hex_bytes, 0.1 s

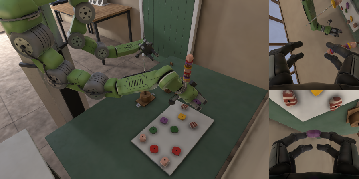R 263 554 549, 68 71 18, -26 0 97, 29, tips 18 -24 131, 18 22 131, -18 13 128, -18 -13 128. L 59 456 877, 16 -28 -95, 61 79 -13, 60, tips 18 38 139, 18 -38 138, -18 -38 138, -18 38 139. Base. Camera 670, -5 65 76, 100 7 0

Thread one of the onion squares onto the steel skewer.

7D087272A8297FE822E3380080C7F4800800800800800800800800800800800800800800800860800800800800800800800800800800800800800800800
